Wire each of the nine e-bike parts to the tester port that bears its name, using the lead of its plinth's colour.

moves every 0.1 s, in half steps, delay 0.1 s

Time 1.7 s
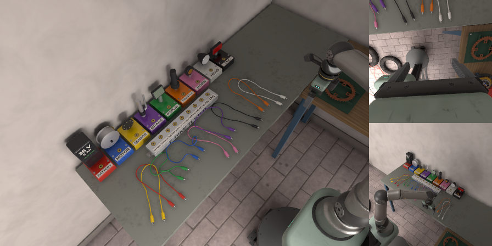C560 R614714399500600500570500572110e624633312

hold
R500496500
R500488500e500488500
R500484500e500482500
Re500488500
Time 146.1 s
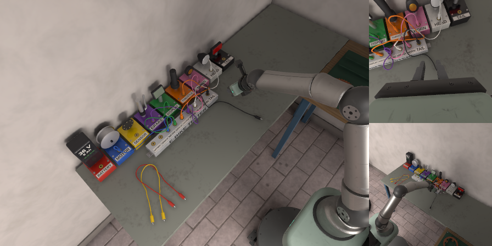C560 R540737429474587542584499554028e607645343

R580526460445478460500
R578540462449476458500
R572554465450474456500
R565564470452474453500
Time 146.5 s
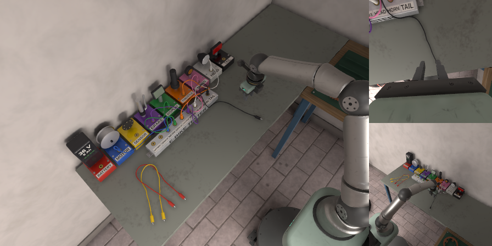C560 R558742420500600502574499567028e610651352

R555576475456474451500
R544580481462474454500
R529578488471476461500
R517566492481480472500
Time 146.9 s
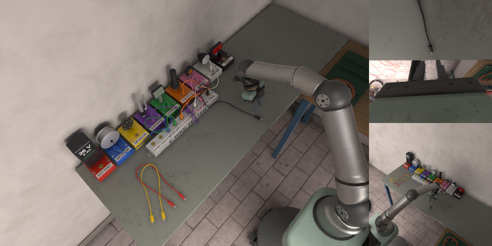C560 R570758415536590474559500581028e600667365

R507544495490488485500e480544520
R504522500497496494500
R502508502500498498500
hold
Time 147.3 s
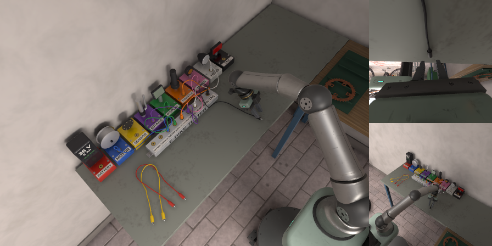C560 R573768414551581470551500586028e595678370

hold
R500512500
R500524500
R500532500
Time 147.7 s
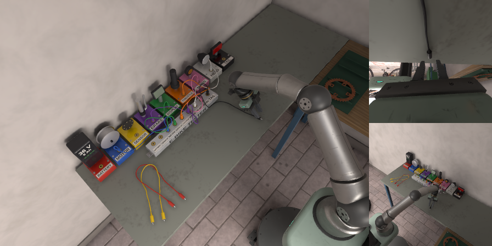C560 R573769414551581471550500586028e594679371

R500530500500498500500
R500520500
R500510500
R500506500
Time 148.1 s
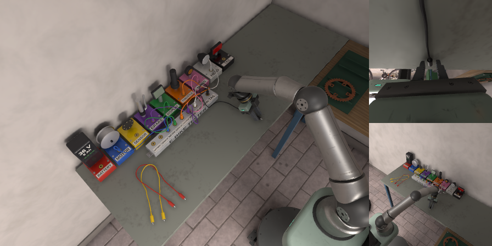C560 R573775414551581471550500587028e593682372

hold
hold
hold
R500500500500500500472
hold
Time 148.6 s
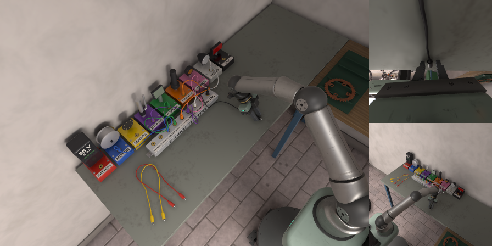C560 R573776414551581471550500587028e593682372

hold
hold
R498484504502502504500
R495458509505508511500
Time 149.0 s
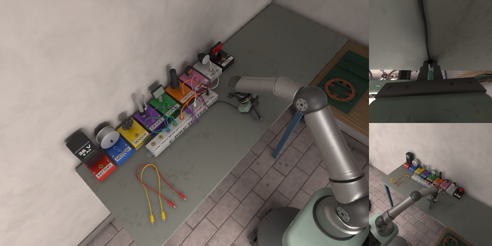C560 R573776414551581471550500587012e593682372

R492440521513514521500
R487434540519524528500
R479434557524530531500
R472440570526530531500
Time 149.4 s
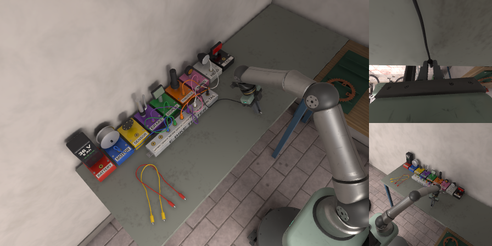C560 R571764419536590474559499581012e600673369

R468448584528530531500
R463454595530532529500
R462460603531532526500
R459468608535532524500
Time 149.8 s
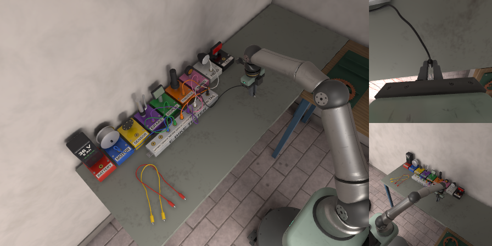C560 R564752437509599489577500564012e604671369

R455476614537530522500
R452480623539528522500
R451488627541522521500
R451496629543514519500
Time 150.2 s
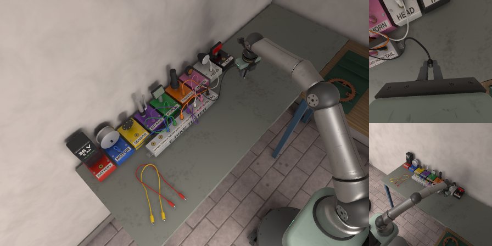C560 R554745462492599515590500545012e601679373

R453506627547506519500
R456518616549502520500
R460526604551502520500
R463538593551500520500
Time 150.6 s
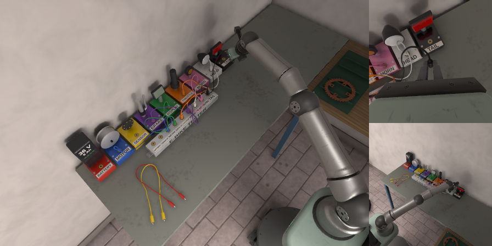C560 R544746489480586547592501538012e594698379

R469548576544500517500
R478554555536500514500
R484544532525500509500
R492528515513500505500
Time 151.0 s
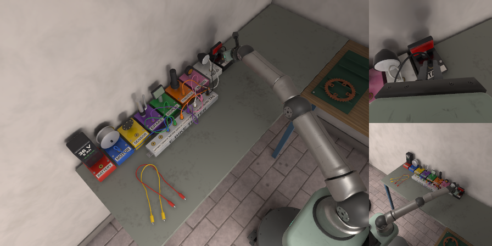C560 R538755505471563571593501538012e592710381

hold
R500506500
hold
hold
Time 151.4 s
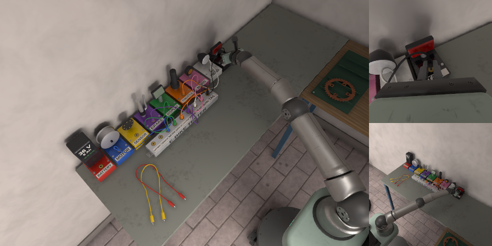C560 R537759507469559575593500538012e592713382

hold
R498510498
R498518498
R498522498
R500522500
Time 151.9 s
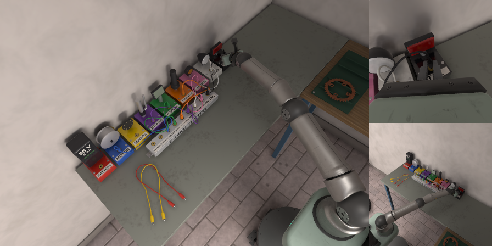C560 R537761507469559575593500538012e592713382

R500530498
R502542498
R500554496
R500560496
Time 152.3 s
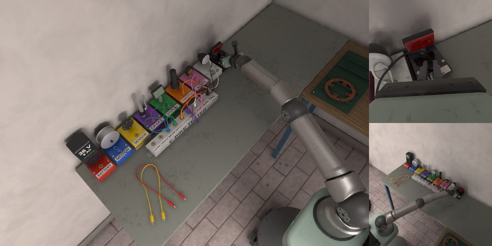C560 R537764507469557576593500538012e592714382

R501556494
R499554494
R500536496
R500516498
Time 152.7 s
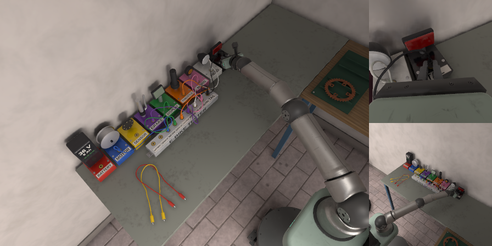C560 R537764507468555577593500538012e592714382

R500506498
R498498500
hold
hold
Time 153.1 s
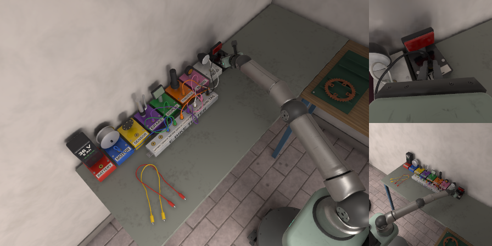C560 R537764507469559575593500538012e592715382

R498498498500498500516
hold
R500498500500500500500
hold
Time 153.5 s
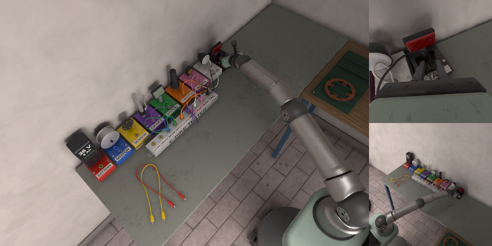C560 R537764507469559575592500538028e592715382

R502496498
R502474484
R502450468
R499434442500496500500
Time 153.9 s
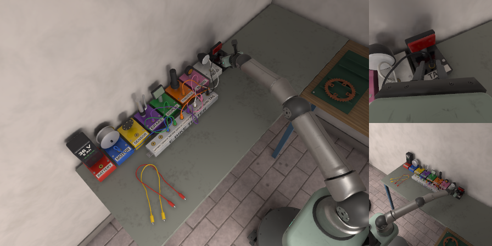C560 R537760505469559575592500538028e592709381

R492434418500494500500
R486438399498494500500
R476448386498492498500
R471458379496488497500
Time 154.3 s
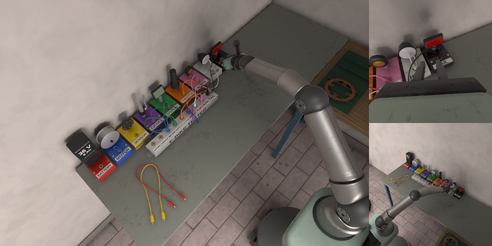C560 R535746486466558573591500542028e593679371

R465468375489486495500
R461476374483486490500
R456482372478486486500e516442452
R452488371476484485500
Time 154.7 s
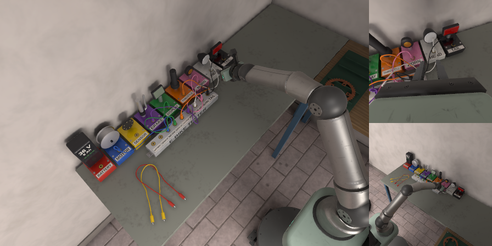C560 R527739458462566565586500551028e593659355

R454492373474484483500
R450496369474482483500
R450496369476482483500
R450500371478484483500
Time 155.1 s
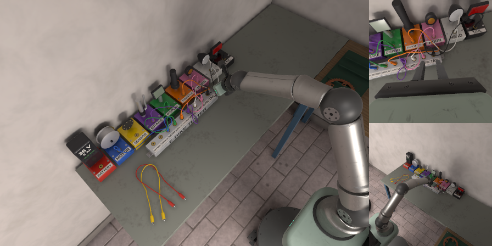C560 R517737430464581547579500561028e596650346

R446504371478486483500
R447506373480488482500
R449510373480490482500
R449510373480490482500
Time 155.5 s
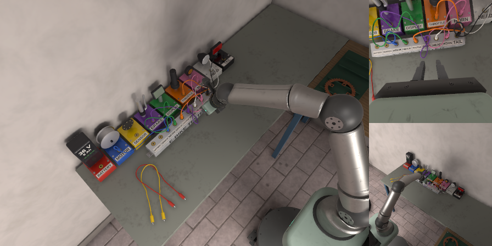C560 R506737401472591530573500569028e592647338

R447512375481490480500
R447516377481490480500e456518489
R447520377482490482500e455524491
R449522379482492482500e446528488
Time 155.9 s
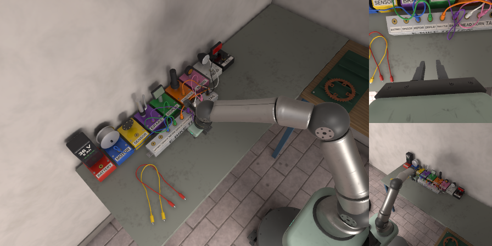C560 R495740374484597515567500574028e583649334

R447524379481492480500e438536487
R447528381483492478500e430544488
R448532383483492478500e426554485
R448536383481492478500
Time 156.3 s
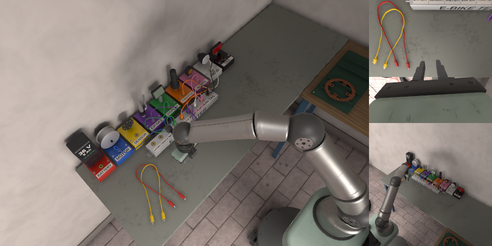C560 R483746347499600502563499578028e570657331

R448542385479494476500
R448550389479498472500
R451560395478502470500
R462566416479506474500
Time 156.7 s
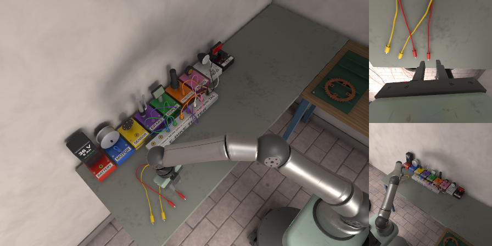C560 R472756322519597486560500580028e551674325

R473564443481510480500
R484548470488508487500
R495528489495504493500
R500510498498502498500
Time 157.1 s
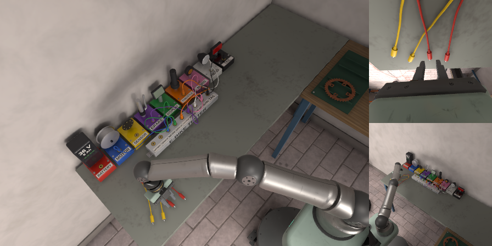C560 R466768311531591474564500577028e538698319

hold
hold
hold
hold
R500512502
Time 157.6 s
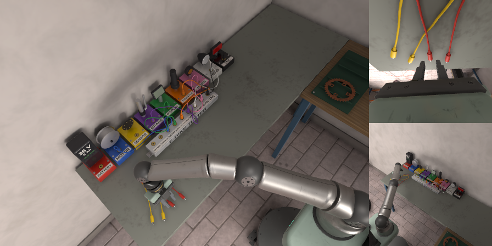C560 R467769311531591473565500576028e537700319

R500524502498498498500
R498530502498496496500
R498530500498498496500
R500520500
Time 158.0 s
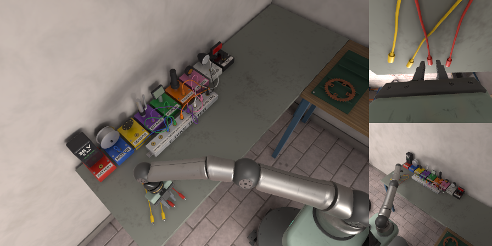C560 R466774311533590473564500577028e536704318

R500510500
R500504500
hold
hold
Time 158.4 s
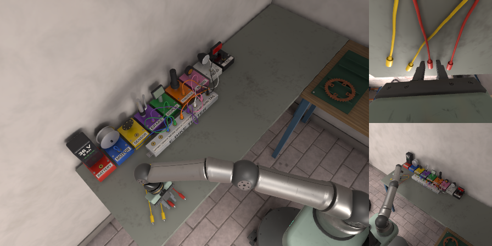C560 R466776311534590472564500577028e535707318

R500500500500500500472
hold
hold
hold
R500496500500498500500
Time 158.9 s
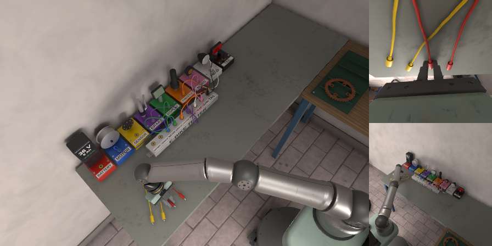C560 R466776311534590472564500577012e535707318

R499478506507496507500
R496456515514492516500
R491440529519484528500
R485442544524478535500
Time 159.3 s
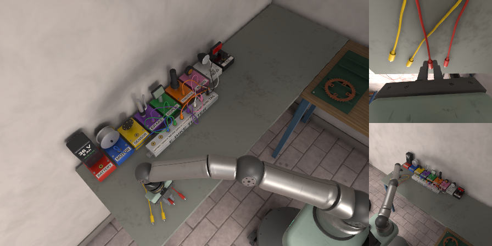C560 R466769314527594480560500580012e537699319

R479446561525478539500
R475450576523480542500e553416524
R472456586523480544500e554428530
R469462592522480546500
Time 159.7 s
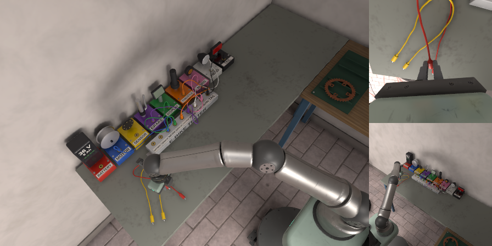C560 R461758328498600501546500589012e548678322

R468470599520482546500
R466476603520486546500
R464484605520494548500
R464492603520502550500
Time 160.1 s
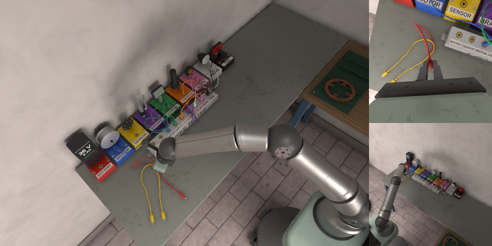C560 R454752350463592514534500594012e558667329

R466502599518508550500
R469508590518510548500
R476516569517510542500
R482520551516508536500
